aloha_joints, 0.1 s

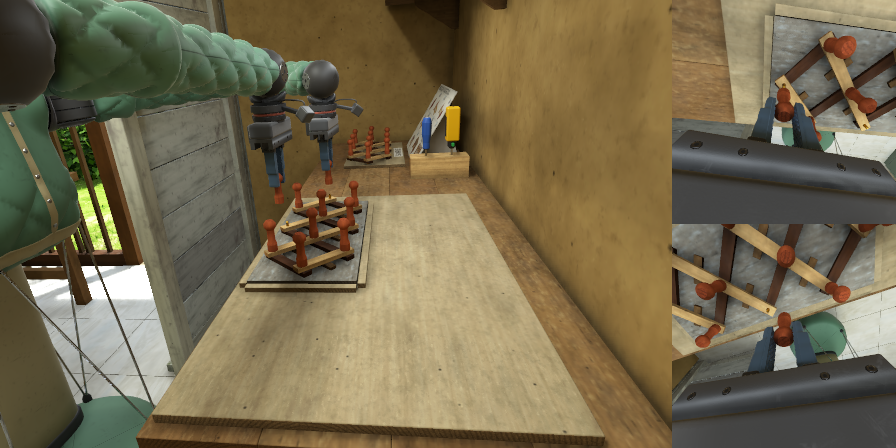R joints 99 12 -96 104 -83 84 -89, 642 182 168, -1 -1 -100, 0 -100 1, 23. L joints 94 69 -94 114 91 -89 45, 688 412 141, 0 0 -100, 0 -100 0, 23. Torso joints 601. Camera 969 -577 387, -24 89 -37, 97 24 -7
[1.642, 1.203, -1.642, 1.990, 1.585, -1.553, 0.787, 0.21, 1.723, 0.210, -1.673, 1.807, -1.445, 1.470, -1.558, 0.21, 0.601]

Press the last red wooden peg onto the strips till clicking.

[1.642, 1.201, -1.642, 1.990, 1.584, -1.553, 0.789, 0.00, 1.705, 0.157, -1.686, 1.770, -1.465, 1.450, -1.542, 0.00, 0.601]
